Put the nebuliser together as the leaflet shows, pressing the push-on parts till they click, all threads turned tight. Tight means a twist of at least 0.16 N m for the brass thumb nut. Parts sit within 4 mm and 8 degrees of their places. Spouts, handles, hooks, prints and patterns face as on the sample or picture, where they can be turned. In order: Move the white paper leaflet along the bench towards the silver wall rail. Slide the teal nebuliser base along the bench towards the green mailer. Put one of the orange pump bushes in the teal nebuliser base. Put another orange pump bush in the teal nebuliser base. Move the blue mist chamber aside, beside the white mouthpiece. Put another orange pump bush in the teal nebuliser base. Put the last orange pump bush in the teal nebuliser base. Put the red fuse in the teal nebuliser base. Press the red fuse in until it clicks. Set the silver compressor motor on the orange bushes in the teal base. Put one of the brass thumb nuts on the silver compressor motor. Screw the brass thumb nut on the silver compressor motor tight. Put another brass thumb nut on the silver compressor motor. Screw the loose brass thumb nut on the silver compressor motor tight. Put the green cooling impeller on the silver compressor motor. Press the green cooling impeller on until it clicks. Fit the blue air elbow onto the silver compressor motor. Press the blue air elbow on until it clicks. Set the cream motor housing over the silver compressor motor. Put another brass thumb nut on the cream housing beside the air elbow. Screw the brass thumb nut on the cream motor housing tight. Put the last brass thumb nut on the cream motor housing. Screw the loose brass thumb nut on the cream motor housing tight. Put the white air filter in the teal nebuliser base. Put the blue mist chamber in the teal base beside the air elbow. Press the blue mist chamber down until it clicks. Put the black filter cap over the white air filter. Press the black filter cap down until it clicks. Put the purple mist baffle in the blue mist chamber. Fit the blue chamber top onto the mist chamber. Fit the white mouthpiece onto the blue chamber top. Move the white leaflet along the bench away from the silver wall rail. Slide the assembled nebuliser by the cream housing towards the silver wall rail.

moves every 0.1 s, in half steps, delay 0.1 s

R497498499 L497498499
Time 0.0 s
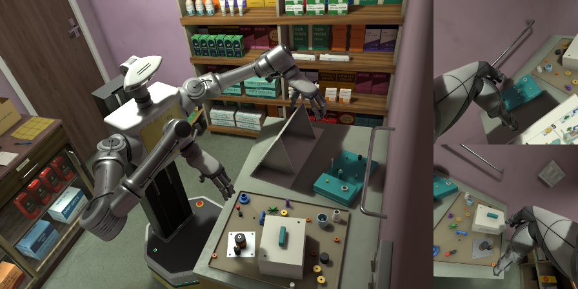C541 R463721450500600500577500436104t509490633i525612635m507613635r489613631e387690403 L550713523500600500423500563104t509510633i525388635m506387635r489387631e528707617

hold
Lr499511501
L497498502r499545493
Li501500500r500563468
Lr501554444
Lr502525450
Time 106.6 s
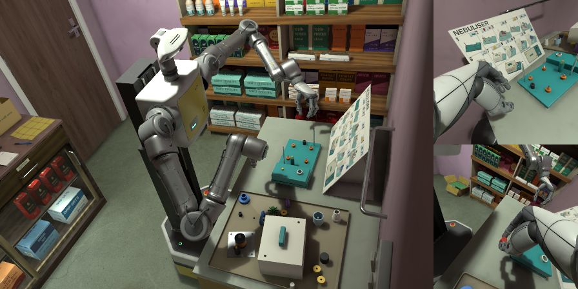C541 R497765518482598510534497594002t516537634i518563635m507548568r489547560e438757438 L561769592485593466425511565032t515473634i525426636m507425635r489457571e505703699

R577488587501476497500
R580492583502478499500
R581494579502478499500
R584496577501476497500e593476583
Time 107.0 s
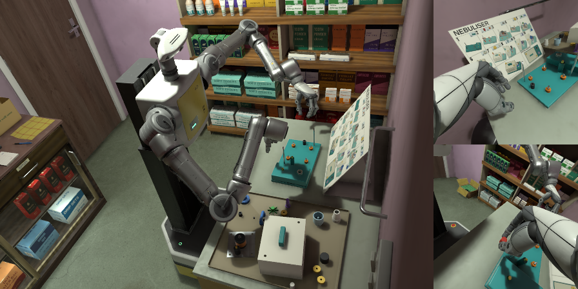C541 R514763536480598506517497598002t516537634i518563635m507548568r489547560e463754451 L561769592485593466425511565032t515473634i525426636m507425635r489457571e505703699

R587500574501476497500
R589506572501478497500
R590510569501478497500
R592516564503478497500e573436582
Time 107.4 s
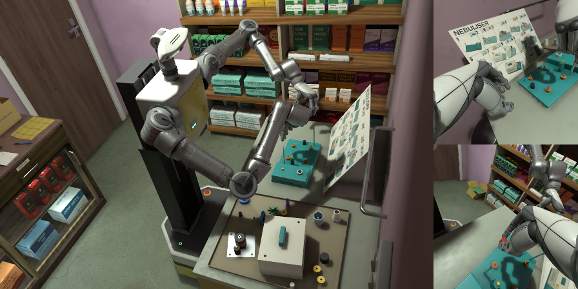C541 R529763550479598503502497600002t516537634i518563635m507548568r489547560e482747469 L561769592485593466425511565032t515473634i525426636m507425635r489457571e505703699

R594524557503478497500e568430586
R586532543501482497500
R571540529501486497500
R551544515500492496500
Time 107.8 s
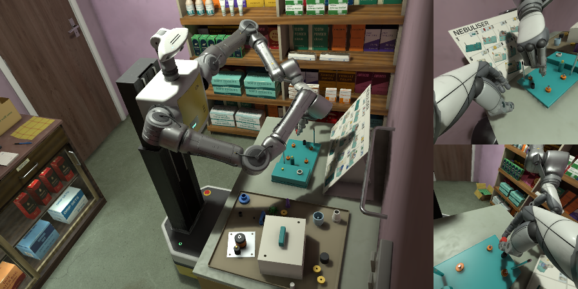C541 R550769563478598500485497599002t516537634i518563635m507548568r489547560e496734487 L561769592485593466425511565032t515473634i525426636m507425635r489457571e505703700

R529542504
R512532498
R502516495501500497500
R499504496
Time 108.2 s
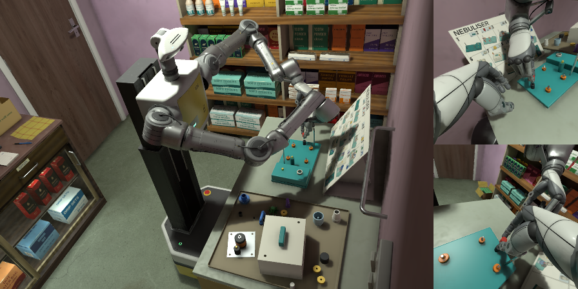C541 R555776564479598500482497598002t516537634i518563635m507548568r489547560e498733497 L561768592485593466425511565032t515473634i525426636m507425635r489457571e505703699

hold
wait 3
R497498497
hold
hold
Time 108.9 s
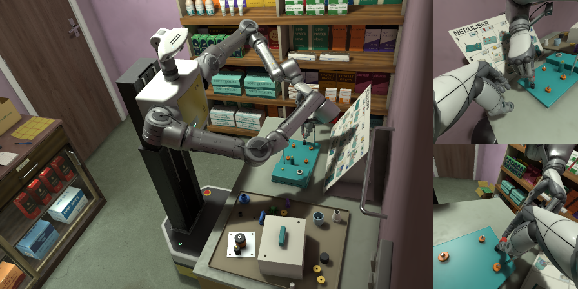C541 R556777564480598500482496598002t516537634i518563635m507548568r489547560e498733497 L561768592485593466425511565032t515473634i525426636m507425635r489457571e505703700

hold
R497500497
R496504495
R496506495501500497500
R497506497
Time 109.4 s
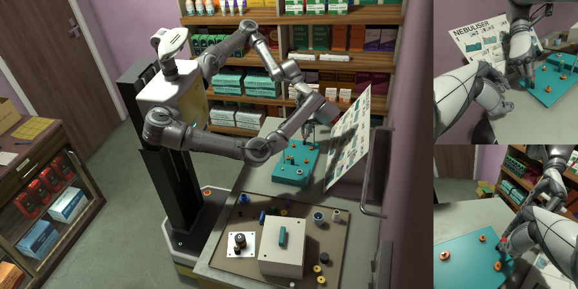C541 R555777563480598500482496598002t516537634i518563635m507548568r489547560e498733497 L561768592485593466425511565032t515473634i525426636m507425635r489457571e505703700

R497506499
R496506501
R496506500i502485495
R497506499
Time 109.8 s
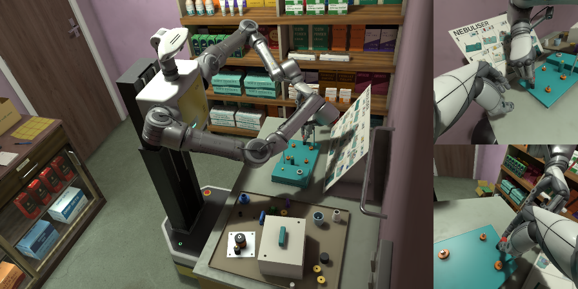C541 R555779563481598500482496598002t516537634i518563635m507548568r489547560e497734496 L561768592485593466425511565032t515473634i525426636m507425635r489457571e505703700

R497506499
R497508499
R497510499
R497510499
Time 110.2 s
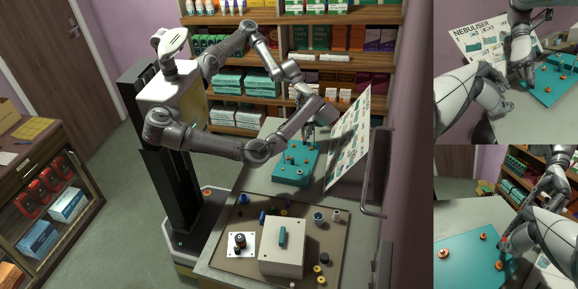C541 R555780563481598500482496598002t516538634i517563635m507548568r489547560e497735497 L561768592485593466425511565032t515473634i525426636m507425635r489457571e505703699

Ri502486495
hold
hold
R497502499t502507498i501493498
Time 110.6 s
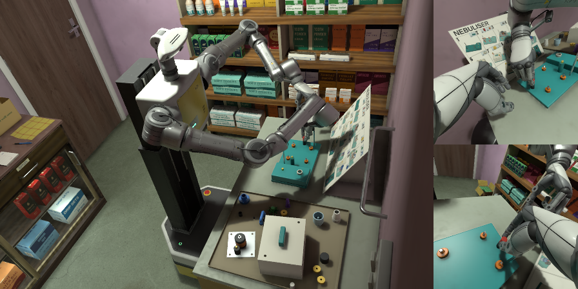C541 R555781563481598500482496598002t516538634i517563635m507548568r489547560e497735497 L561768592485593466425511565032t515473634i525426636m507425635r489457571e505703699

R497500499t500499500i501500500
R497498499i500501500
hold
R496498500t500499500i499500500
Ri500501500
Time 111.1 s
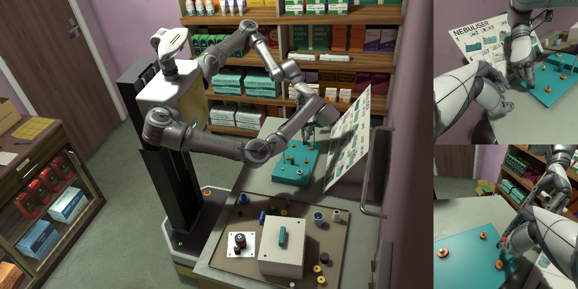C541 R556781563481598500482496598005t516536634i517565636m507548568r489547560e497735497 L561769592485593466425511565032t515473634i525426636m507425635r489457571e505703699

Rt499495500i499505500m500500501
Rt499494500i499506500m500500502r500498505
Rt499495500i499504500m500499508r500497507
R497496499t500498500m500499505r500497507
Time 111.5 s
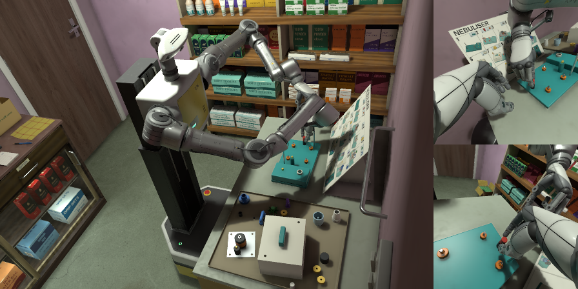C541 R555781563481598500482496598011t516532634i516569636m507548569r489546561e497735497 L561768592485593466425511565032t515473634i525426636m507425635r489457571e505703700

R497490499m500497505r500499506
R497484499m499498504
R497478499
R497476499t500501500i500497500m499502505r500500501
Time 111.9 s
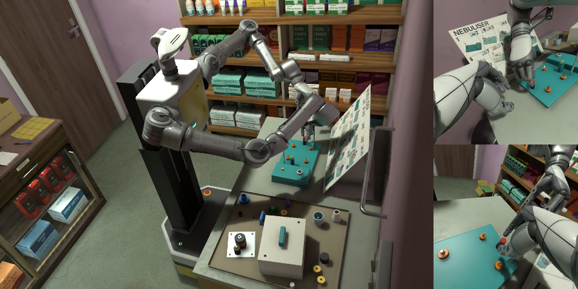C541 R556779563481598500482496598012t515530634i516571636m507545576r489543570e497735497 L561768592485593466425511565032t515473634i525426636m507425635r489457571e505703700

R496480500500500494500t501504500i501494500r500500501
R494486500499500485500
R494490500499500481500t501504500i501493499
R494494500499500481500t500503501i500494500
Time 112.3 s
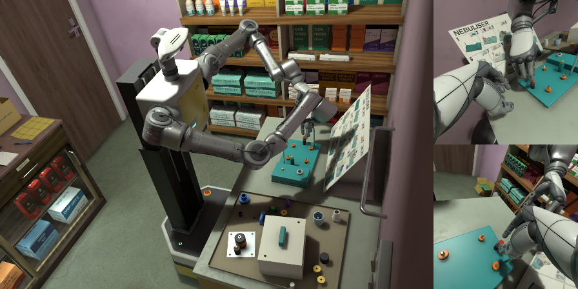C541 R556776563487599500482498598007t516533634i517566636m506547580r489543571e497734494 L561769592485593466425511565032t515473634i525426636m507425635r489457571e505703700

R494498500500502483500t500503500i500495500
R494500500500500483500t500504500i500495500
R496504500502500489500t501506500i501494500
R497510499
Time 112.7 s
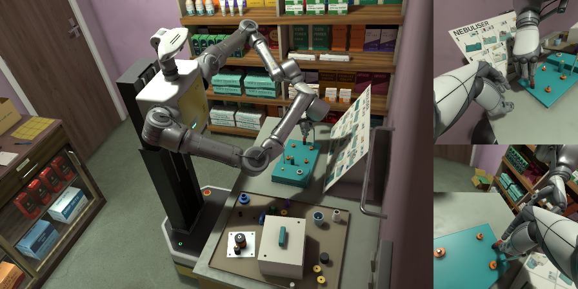C541 R555776564499600500482500598000t516537634i517559636m506547580r489543571e495738489 L561768592485593466425511565032t515473634i525426636m507425635r489457571e505703700

R497514499t501505500
R497516499t501505500
R497516499t500503500i500498500
R497522499t501506498i501492498m500500499r500500499
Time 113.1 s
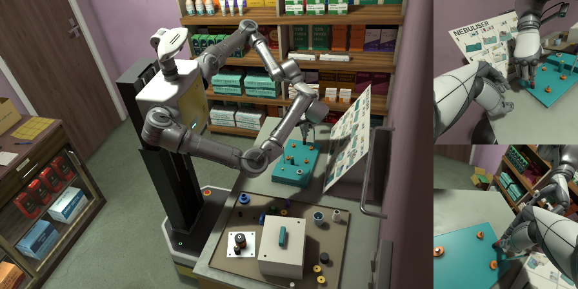C541 R555778564500600501482500598000t517542635i518557636m506547580r489543571e494739489 L561768592485593466425512565032t515473634i525426636m507425635r489457571e505703700

R497524499t501512495i502487495m501500496r500500497
R497522499t502516494i503485494
R497526497t502516494m500500497r500500497
R497528497498500501500t502516495m500500497r500500497
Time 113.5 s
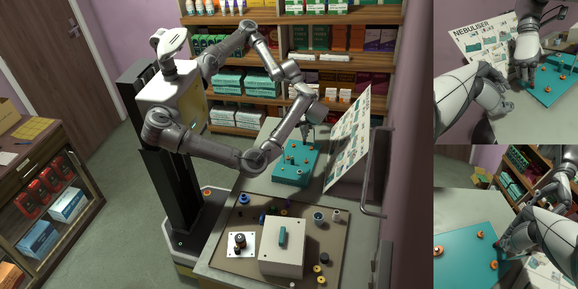C541 R555779564501600501482500598000t517542634i519554635m507547577r489543569e494740489 L561768592485593466425511565032t515473634i525426636m507425635r489457571e505703699

Rt501515495m500500497r500500497
Rt501514495m500500497r500500497
Rt501514495m500500497r500501497
Rt501514495m500500497r500501497
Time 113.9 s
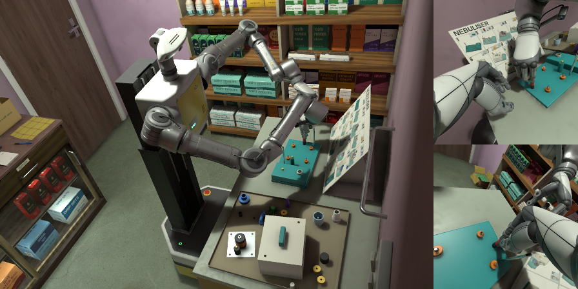C541 R556779564501600500482500598000t517543634i521554635m507547574r489544565e494740489 L561768592485593466425512565032t515473634i525426636m507425635r489457571e506704699

Rt501514495m500500497r500501497
Rt501514495m500500497
R496516495t501514495m500501497r500501498
R496504495t501514495
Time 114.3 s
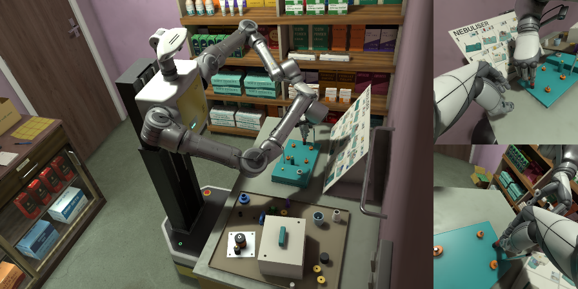C541 R556779564501600500482500598000t517543634i521554635m507547570r489545562e494740489 L561768592485593466425512565032t515473634i525426636m507425635r489457571e506704699

R496486495t500509497i499492497m500500502r500500502
R494470496t499498499i497503499m500499507r500499506
R495470498t499491500i497512500m500499510r500497508
Ri498513500m500500507r500498507
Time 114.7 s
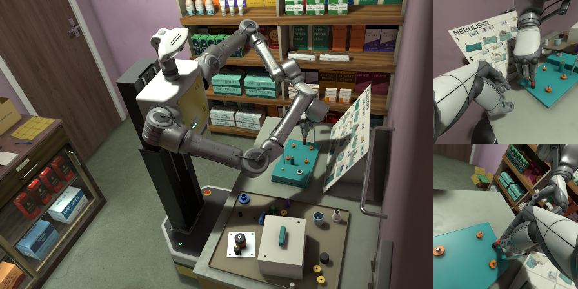C541 R555776564500600500482500598000t517542634i519556635m507547573r489544565e494739488 L561769592485593466425511565032t515473634i525426636m507425635r489457571e505703699

Rt499493501i498510501m500500502r500500505
Rm500500502
Rm500500502
hold
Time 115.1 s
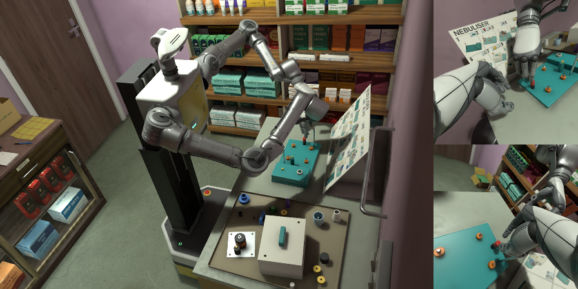C541 R555775564500600500482500598007t516534634i517567636m507547578r489544571e494738488 L561768592485593466425511565032t515473634i525426636m507425635r489457571e505703700

Rt500499500i500502500m500500502
Rt498490502i500513502m499501511
Rt496474502i503529502m498510533
Rt494463500i506536500m497538550
Rt495466496i506529497m500559542
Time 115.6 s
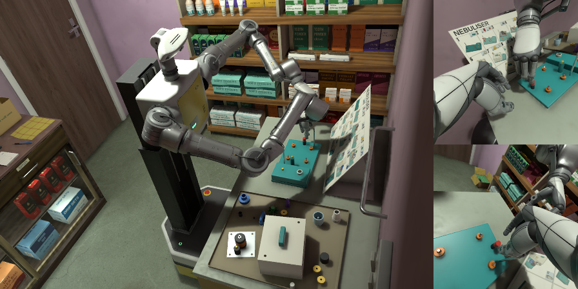C541 R555775564500600500482500598025t514523636i517581638m506548594r489544571e494738488 L561768592485593466425511565032t515473634i525426636m507425635r489457571e505703700

Ri507518497m502552522
Rt499491498m503531503
Rm501512499
hold
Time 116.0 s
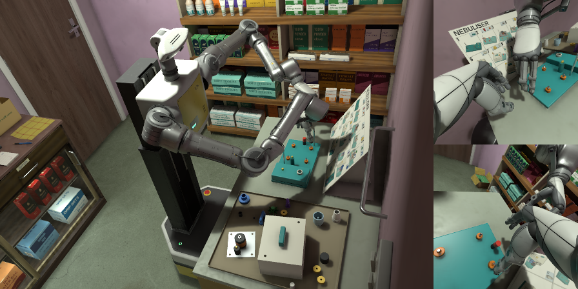C541 R555775564500600500482500598101t509491633i524611635m506605636r489544571e494738488 L561768592485593466425511565032t515473634i525426636m507425635r489457571e505703700

R490492497t501507501i500496501m500495500
R480480492t502510501i500492501m500491501e498494484
R464472479500498500500t502512500i500490500m500488500e491496465
R446470463t502510500i500490500m500489500
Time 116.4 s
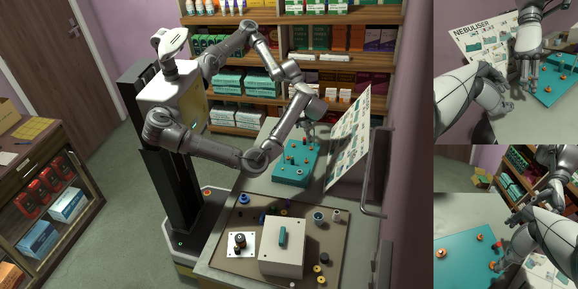C541 R555774563500600500482500598100t509494634i526610636m507609635r489544571e494738487 L561768592485593466425511565032t515473634i525426636m507425635r489457571e505703700

R430476445500496500500t502510500i500491500m500489500
R420480429t502510500i500490500m500489500
R419484419501496502500t502511500i500490500m500489500
R417488414501496502500t501504500i500490500m500495500
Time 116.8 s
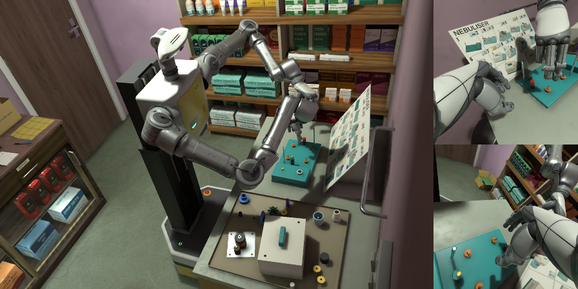C541 R542768553501600500480501598069t512509634i526595636m507593635r489544571e487740473 L561768592485593466425511565032t515473634i525426636m507425635r489457571e505703699

R420490412501496502500t501504500i500496500m500496500
R422494410499496503500t500503500i500496500m500498500
R425494408499494503500t500504500i500499500m500497500
R427496408t500499500i500498500m500499500
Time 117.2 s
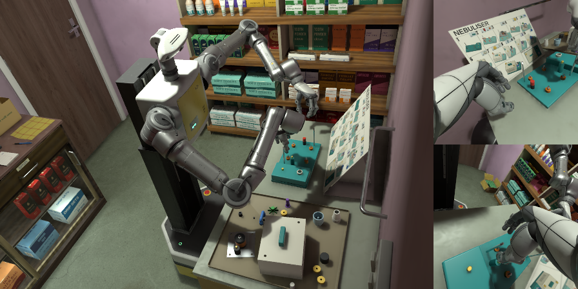C541 R526766536502600500478500597055t513516634i526587636m507586635r489544571e475744455 L561768592485593466425511565032t515473634i525426636m507425635r489457571e505703700

R428498405501494504500t500501500i500498500m500499500
R430500402i500499500
R431500402499496503500t500501500
R431500402499496503500
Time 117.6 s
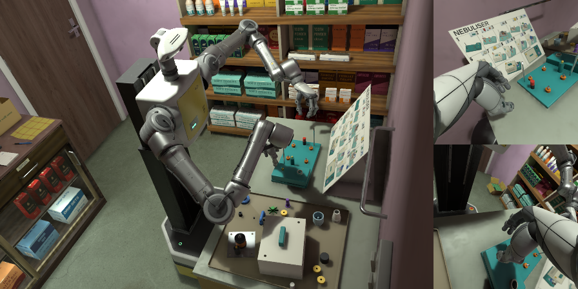C541 R511766517501600501474500597052t513517634i526584636m507584635r489544571e458744440 L561768592485593466425511565032t515473634i525426636m507425635r489457571e505703700

R433502401499494503500m500501500
R437502400
R439504399501496502500
R440504396501496502500e410480463
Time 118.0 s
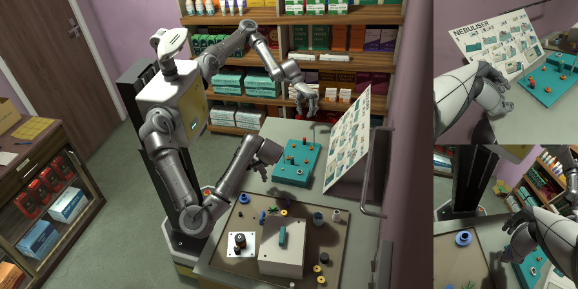C541 R498766497501600500472500596052t513517634i526584636m507585635r489544571e440740428 L561768592485593466425511565032t515473634i525426636m507425635r489457571e505703700

R439506394498494501500
R442506396
R446508394499496503500
R450508393499496503500
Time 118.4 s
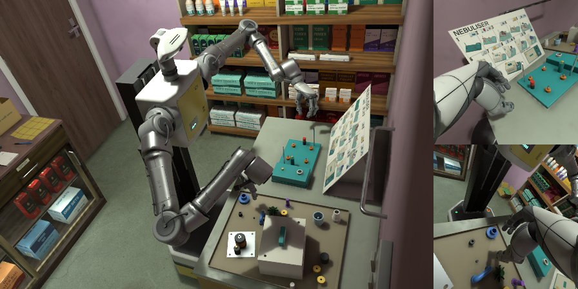C541 R487767476501600500469500595052t513517634i526584636m507585635r489544571e420735421 L561768592485593466425511565032t515473634i525426636m507425635r489457571e505703700

R451510392499494503500
R456510393
R462512397500496500500e453450488
R470514409e466452489
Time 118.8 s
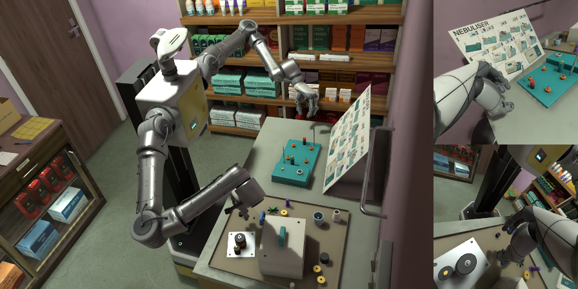C541 R477769455500600500466500594052t513517634i526584636m507585635r489544571e405728417 L561768592485593466425511565032t515473634i525426636m507425635r489457571e505703699

R481516426498498501500e483470494
R491520452498498501500e500500500
R498516473
hold
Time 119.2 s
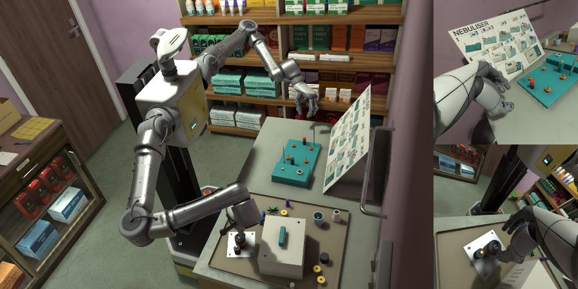C541 R473772440500600501465499594052t513517634i526584636m507585635r489544571e400721416 L561768592485593466425511565032t515473634i525426636m507425635r489457571e505703699

hold
hold
hold
hold
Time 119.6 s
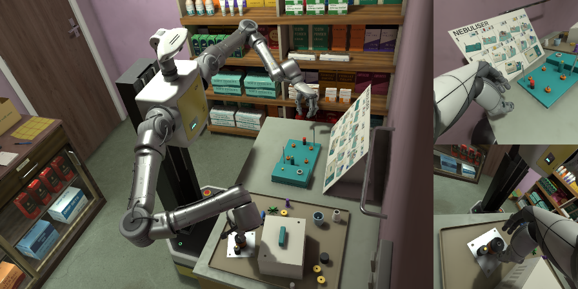C541 R473774438500600500464500593052t513517634i526584636m507585635r489544571e400722416 L561768592485593466425511565032t515473634i525426636m507425635r489457571e505703699

hold
R499498503
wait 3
R499512503
R501526504
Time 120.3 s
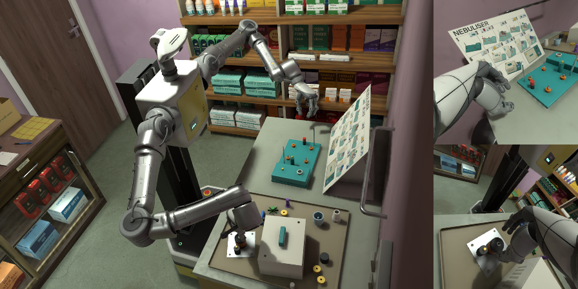C541 R474774438500600500464500593052t513517634i526584636m507585635r489544571e400722416 L561768592485593466425511565032t515473634i525426636m507425635r489457571e505703699

R501534502
R498532501t500501500i500497500m500498500
R498526501t501505500i500494500m500495500
R498518501t501508500m500491500
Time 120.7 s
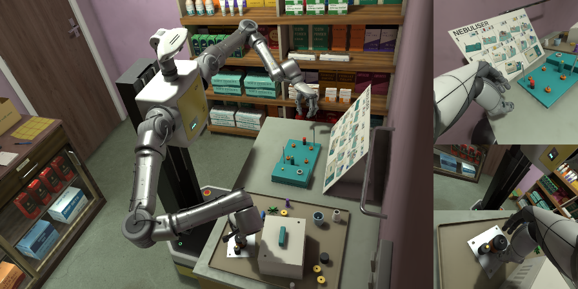C541 R474780439500600500464500593051t513517634i526584636m507585635r489544571e401726417 L561768592485593466425511565032t515473634i525426636m507425635r489457571e505703699

R499510503t501506500i500493499m500495500
Ri500494500m500495500
Ri500497500m500499500
Rt501512498i499494499m500495498r500500498
